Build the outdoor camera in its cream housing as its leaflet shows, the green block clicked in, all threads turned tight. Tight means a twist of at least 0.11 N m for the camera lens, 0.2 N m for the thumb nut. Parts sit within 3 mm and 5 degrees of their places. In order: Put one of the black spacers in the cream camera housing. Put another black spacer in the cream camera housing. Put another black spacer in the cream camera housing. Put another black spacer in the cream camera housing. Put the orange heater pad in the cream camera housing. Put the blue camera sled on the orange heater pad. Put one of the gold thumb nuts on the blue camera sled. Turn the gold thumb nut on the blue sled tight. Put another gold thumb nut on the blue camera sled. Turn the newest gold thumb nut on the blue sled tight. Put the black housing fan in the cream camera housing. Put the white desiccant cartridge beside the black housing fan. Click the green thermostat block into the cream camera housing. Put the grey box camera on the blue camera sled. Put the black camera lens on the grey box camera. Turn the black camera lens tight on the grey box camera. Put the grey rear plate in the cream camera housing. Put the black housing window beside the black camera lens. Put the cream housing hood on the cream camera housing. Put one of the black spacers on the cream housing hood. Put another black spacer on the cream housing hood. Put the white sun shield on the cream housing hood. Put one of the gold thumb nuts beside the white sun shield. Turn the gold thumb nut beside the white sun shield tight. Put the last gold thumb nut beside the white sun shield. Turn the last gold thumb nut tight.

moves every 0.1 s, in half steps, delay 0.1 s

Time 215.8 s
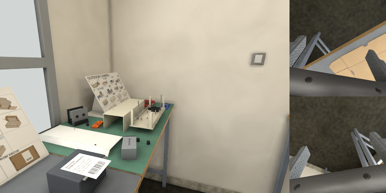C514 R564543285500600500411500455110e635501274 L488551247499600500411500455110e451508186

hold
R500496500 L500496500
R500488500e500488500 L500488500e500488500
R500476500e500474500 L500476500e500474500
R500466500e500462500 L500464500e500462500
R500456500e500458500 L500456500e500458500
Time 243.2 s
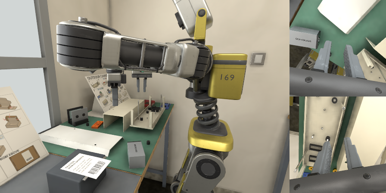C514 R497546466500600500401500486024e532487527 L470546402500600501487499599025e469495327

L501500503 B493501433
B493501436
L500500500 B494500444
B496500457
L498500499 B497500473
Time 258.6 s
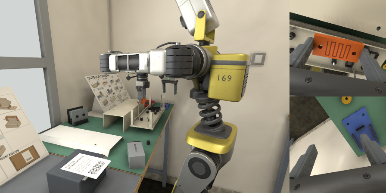C514 R548561529508599512418500557080e614498532 L498564477499600500526500597083e463505414

R482550594508466497500e480502507 L531544422501504498500
R471554583507468499500 L513542445
R471552568505472498500 L505534474498502499500
R480546542 L503520493e499502497
R489536515502494501500
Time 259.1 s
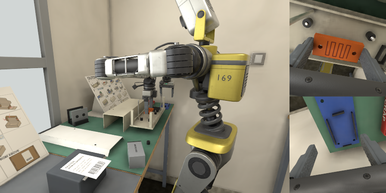C514 R545573552507598519405501532080e610500534 L507575462500600501529499596083e460511407

R496520500
R498506499
hold
hold
hold
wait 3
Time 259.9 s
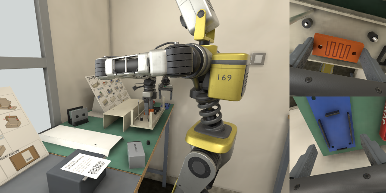C514 R543578554506598520404500529080e607500534 L507576462500600500530500595083e460510407

R500514500 L497508501
R500530500 L495516502499500497500
R500546500 L497522503
R500552500 L499522502
R500548500 L500520500
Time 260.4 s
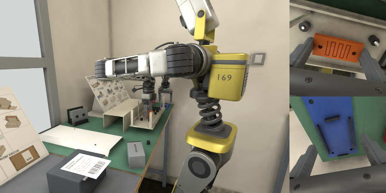C514 R543585554506598520404500530080e606502534 L506579462502600500530500596083e460512407

R500534500 L500518500
R500518500 L500512500
hold
hold
R500500500500500500476
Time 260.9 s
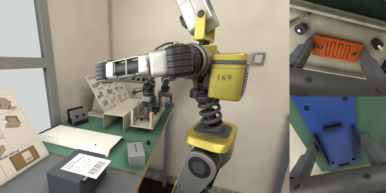C514 R543591554506598520404500529080e603505535 L506582462501600500530500596083e460514407

hold
hold
hold
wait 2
R500482500500502500500 L498500499500500500510
R499462497500508500500 L500498500500500500509
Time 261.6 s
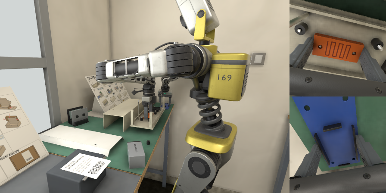C514 R543591554507598520404500530063e603505535 L506582462501600500530500596084e460514407

R496434485500528500500 L500484500
R492412473500552500500 L500464500
R489396465500568500500 L500434500
R487392460500576500500 L501412498
R487394455500578500500e480462500 L499394497
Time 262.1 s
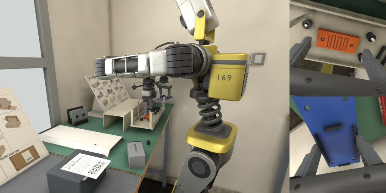C514 R541570548513598516424500565063e604500535 L506572462501600500530500596092e460510407

R483400449500580500500 L493390497
R477416438500580500500 L469400491
R472436423498580499500 L440418483
R466460407498580499500 L411452473
R459478398500582500500 L395480466
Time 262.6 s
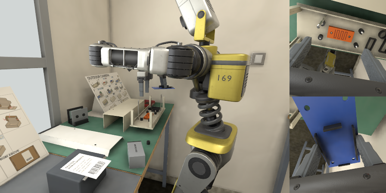C514 R536548532520598502487500599063e598492535 L497547460501600500530500596092e457497401

R455492392500580500500e449484498 L387496465499500502500
R454498389500578500500e443486495 L386500467
R455500387500578500500e444488494 L388502467
R453500386500580500500e443488491 L390502466501500503500
R452500388499580502500e443484486 L394500468
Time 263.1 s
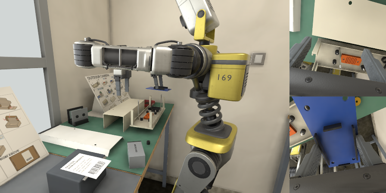C514 R524547502518598489555500583063e584488534 L468546451501600500530500596092e452497382

R452502388499578502500e440484483 L404500470
R454514393499580502500e439488480 L429500478
R455530401500582500500e438492478 L453500487
R461554414498582499500 L479500493
R464574426499580502500
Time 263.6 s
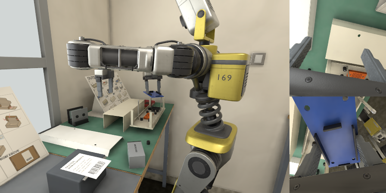C514 R512551474506598481597499525063e567485529 L448546444500600500530500595092e451498373

R470584437499576502500
R474582448499566502500
R483566469499542502500
R492544488499520502500
R498522499
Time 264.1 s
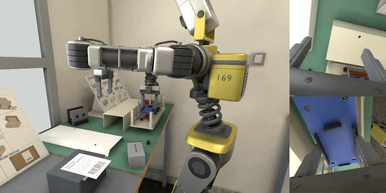C514 R506570461494598480596500472063e553490523 L448546444500600500530500596092e451498372

hold
hold
hold
R500506500501500498500
R500514500
R501518498
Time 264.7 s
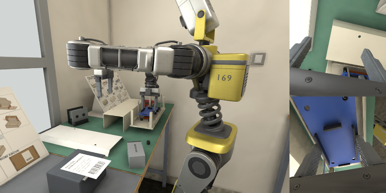C514 R506572461494598480595500470063e553492523 L448546444500600500530500595092e451498372

R500518500
R500518500
R499516502
hold
hold
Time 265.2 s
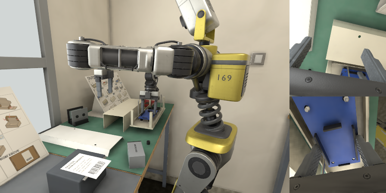C514 R506577461494598480595500470063e551495523 L448546444500600500530500595092e451498372

hold
R500504500500500500510
R500504500500500500508
hold
R500500500
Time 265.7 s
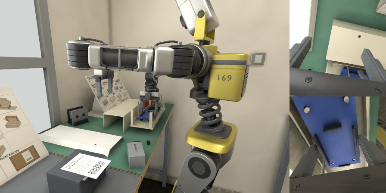C514 R506578461494598480595500470071e551495523 L448546444500600500530500595092e451498372

R500490500
R499474502
R498464510503486499500
R497460523503462499500
R495460537504440500500
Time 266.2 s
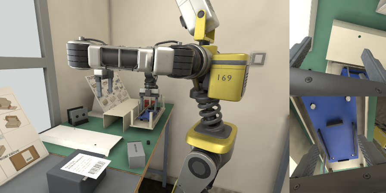C514 R506572462496598481597500477071e552493523 L448546444500600500530500595092e451498372

R493462547504428500500
R491466553504422500470
R489474556504420502500
R487484562505420504500e506496502
R487494566505422504500e504498502
